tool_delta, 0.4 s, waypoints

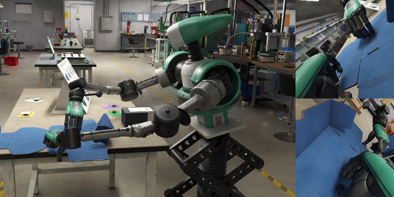R -298 478 1517, -13 99 -4, 22 -1 -97, 20, tips 15 32 123, 20 65 124, 4 69 125, -12 71 122, -28 73 109. L -338 493 1316, -37 84 39, 40 52 -75, 29, tips 16 -16 107, 16 -77 107, 6 -44 74, -10 -40 66, -22 -39 60. Base. Camera 494, 1 20 98, 100 -3 0

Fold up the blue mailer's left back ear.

R503494521503502500510t500492502i501504502m500500500r500500500l500500500 L499469496496500501499t500500500i500501500m500500501r500500499l500500501 B500500500
